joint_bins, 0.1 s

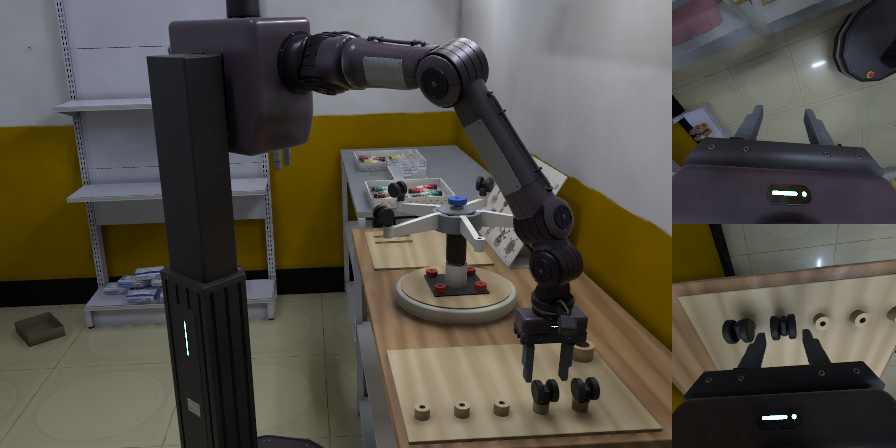R joints 68 97 -141 68 -17 26 -147, 107 -693 90, 4 3 -100, -70 71 0, 52. L joints 104 55 -128 78 -65 13 -135, 519 417 253, 0 0 -100, -93 -37 0, 59. Torso joints 852. Base. Camera -868 -1112 693, 70 65 -30, 68 -74 -3

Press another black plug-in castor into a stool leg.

110 113 122 120 155 130 152 121 128 128 128 128 128 128 128 137 128 128 128 128
